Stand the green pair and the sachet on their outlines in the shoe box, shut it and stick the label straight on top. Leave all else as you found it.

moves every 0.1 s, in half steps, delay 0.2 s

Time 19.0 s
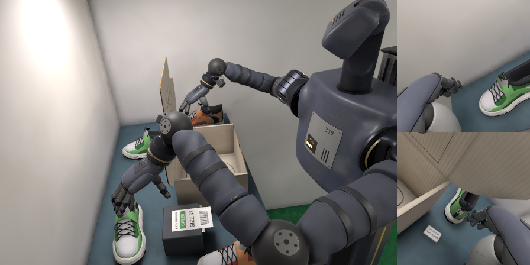C531 R488647518500600500404500473096t515488623i521606624m504606625r487607622l472604602e580633546 L457628380500600500596500527096t515512623i521394624m504394625r487393622l472396602e528609327

hold
R509498502499500502500 L504494495
R519494505498500506500 L508486486500502503500
R536492509499500512500 L523484470501504508500
R553496513496500515500 L541488456502506511500
R553500513496500515500 L556498452499504512500
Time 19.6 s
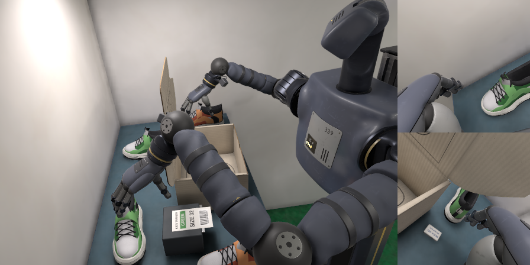C531 R492646519495600499404495473096t515488623i521606624m504606625r487607622l472604602e585637543 L459626377497600500597503525096t515512623i521394624m504394625r487393622l472396602e530609322

R537506511497500510500 L564510458496498512500
R518508506498500506500 L555516471496496509500
R506504502 L536514482495496506500
L519508492496496502500
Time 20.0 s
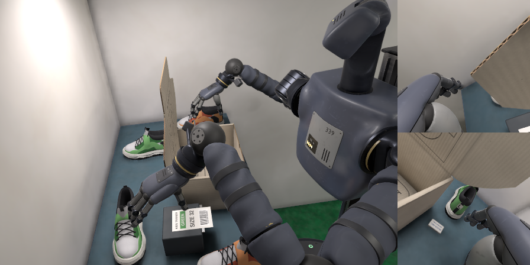C531 R500647521486599497405486474096t515488623i521606624m504606625r487607622l472604602e595645536 L472627368488599498596512525096t515512623i521394624m504394625r487393622l472396602e539614310

hold
hold
hold
hold
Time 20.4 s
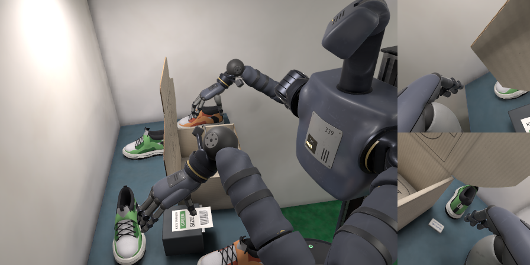C531 R500647521486599497405486474096t515488623i521606624m504606625r487607622l472604602e595645536 L474628367487599496596514526096t515512623i521394624m504394625r487393622l472396602e540614309

hold
R500496500 L500496500e501492498
R500488500 L500488500e501486498
R500482500e500478503 L500480500e501478498
R500474500e500474503 L501474498e501474498
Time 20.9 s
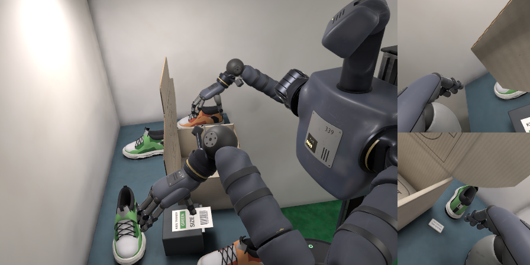C531 R500645521487599497405486474096t515488623i521606624m504606625r487607622l472604602e595644536 L474627367487599496596514526096t515512623i521394624m504394625r487393622l472396602e540612309

R500466500e500466500 L501468498e501468498
R500460500e500460500 L500462500e501460498
R501456498e499458502 L500456500e500456500
R500450500e495458504 L500448500e499456502
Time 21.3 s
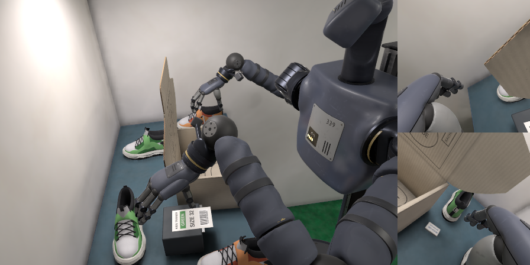C531 R500638521487599497405486474096t515488623i521606624m504606625r487607622l472604602e595636536 L474620367487599496596514526096t515512623i521394624m504394625r487393622l472396602e540605308

R500452500e496458502 L500452500e499458502
R500456500e499458502 L500456500e500458500
R500460500e500460500 L500460500e500460500
R500460500e500460500 L500460500e501460498
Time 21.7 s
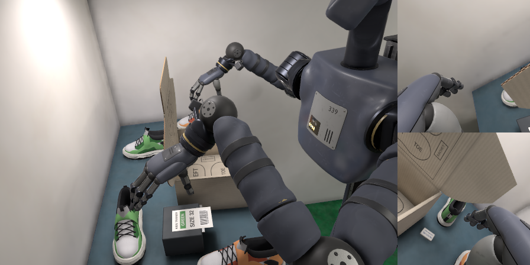C531 R500628521487599496405486474096t515488623i521606624m504606625r487607622l472604602e595627537 L474609367487599497596513526096t515512623i521394624m504394625r487393622l472396602e540595309

R500460500e500460500 L502460501e501460498
R500462500e500460500 L500462500e501462498
R500464500e501462498 L500464500e501464498
R501460498e500460500 L500462500e501462498
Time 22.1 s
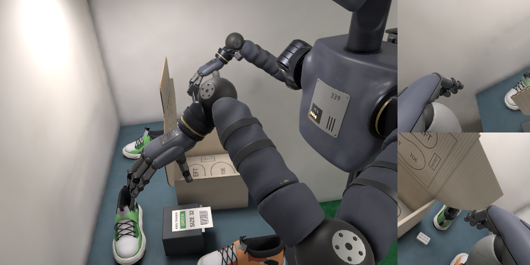C531 R500619521486599496405486474096t515488623i521606624m504606625r487607622l472604602e595618537 L474600367487599497596514526096t515512623i521394624m504394625r487393622l472396602e540586309

R501460498e500460500 L500460500e501462498
R500462500e500462500 L501462498e501462498
R500462500e500462500 L500464500e501462498
R500462500e500462500 L500462500e500462500
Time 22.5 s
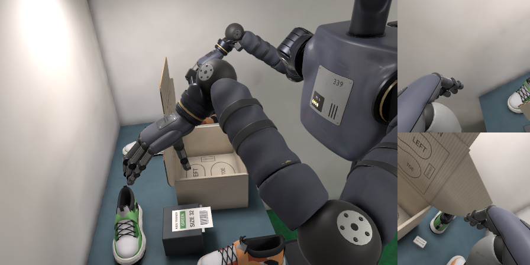C531 R500610521487599497405486474096t515488623i521606624m504606625r487607622l472604602e595609537 L474592367487599496596513526096t515512623i521394624m504394625r487393622l472396602e540578309

R500462500e500462500 L500462500e500462500
R500462500e500462500 L500462500e500464500
R500462500e501462498 L500462500e500464500
R500460500e500460500 L500458500e500460500
